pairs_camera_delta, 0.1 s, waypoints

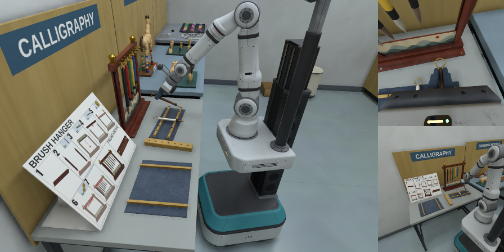R -168 -159 1272, -62 54 57, 21 -58 78, 10. Base. Camera 687, 2 -83 -56

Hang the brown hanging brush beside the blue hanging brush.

position x=-19 y=-47 z=-20 rotation rx=+4.1 ry=-10.6 rz=+14.9 grip=-10 | base forward=+0 left=+0 turn_left=+0.0
